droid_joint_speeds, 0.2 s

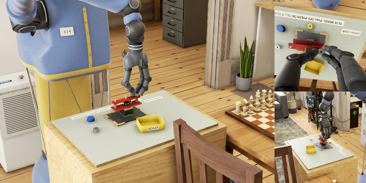R joints 126 13 -120 107 -60 27 83, 698 46 120, 0 -1 -100, -16 99 -1, 9, tips 0 -16 176, 15 16 177, -15 15 178. Torso joints 525. Camera 2249 -754 894, -81 42 -41, 47 88 -1

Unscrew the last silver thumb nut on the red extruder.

[0.14, -0.09, -0.22, 0.01, 0.26, 0.08, -1.82, 1.00, 0.000, 0.000, 0.000, 0.000, 0.000, 0.000, 0.000, 0.000, 0.000, 0.000]
